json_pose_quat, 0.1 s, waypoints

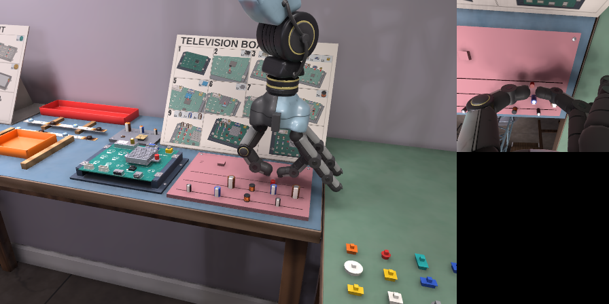R 611 -427 26, 0 0 -100, -9 -100 0, 8, tips 0 -17 158, 30 125 157, 0 15 160, -30 122 159. Camera -27 -426 379, 89 14 -43, 16 -99 2
{"arm": {"position": [0.611, -0.427, 0.026], "rotation": [0.001, 0.999, -0.047, -0.002], "gripper": 0.008, "thumb": [0.000, -0.017, 0.158], "index": [0.030, 0.125, 0.157], "middle": [0.000, 0.015, 0.160], "ring": [-0.030, 0.122, 0.159]}}

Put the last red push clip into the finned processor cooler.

{"arm": {"position": [0.611, -0.427, 0.025], "rotation": [0.002, 0.999, -0.051, 0.000], "gripper": 0.009, "index": [0.030, 0.124, 0.157], "middle": [0.000, 0.014, 0.160], "ring": [-0.030, 0.125, 0.157]}}
